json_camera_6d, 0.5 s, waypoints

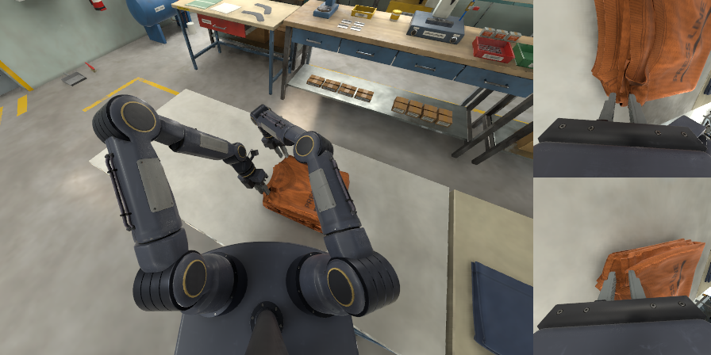R 81 -109 874, 47 64 61, 78 3 -63, 22. L -10 59 770, 47 64 61, 78 3 -63, 22. Base. Head 0 58. Camera 1579, 0 -53 -85
{"right": {"position": [0.081, -0.109, 0.874], "rotation": [0.420, -0.768, 0.484, 0.777, 0.028, -0.629], "gripper": 0.022}, "left": {"position": [-0.010, 0.059, 0.770], "rotation": [0.418, -0.771, 0.481, 0.778, 0.030, -0.628], "gripper": 0.022}, "base": [0.000, 0.000, 0.000], "head": [0.001, 1.011]}

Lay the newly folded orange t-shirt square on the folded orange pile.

{"right": {"position": [0.053, -0.124, 0.874], "rotation": [0.420, -0.771, 0.479, 0.825, 0.105, -0.555], "gripper": 0.022}, "left": {"position": [-0.038, 0.043, 0.770], "rotation": [0.417, -0.770, 0.483, 0.827, 0.101, -0.553], "gripper": 0.022}, "base": [0.000, 0.000, 0.000], "head": [-0.001, 1.011]}
